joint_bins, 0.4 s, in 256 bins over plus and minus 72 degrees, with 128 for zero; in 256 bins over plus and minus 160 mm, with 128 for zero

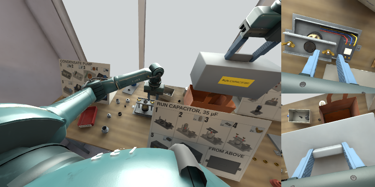R joints 122 37 -93 89 -77 94 46, 511 -169 1293, 30 4 -95, 12 -99 0, 59. L joints 64 22 -65 81 -116 99 59, 516 103 970, 0 -1 -100, 12 -99 1, 38. Torso joints 487. Base. Head 21 44. Camera 106 29 1419, 67 26 -69, 36 -93 0

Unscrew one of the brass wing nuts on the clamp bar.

128 128 128 128 128 128 128 115 126 127 127 126 126 125 127 88 128 128 128 128 128 128
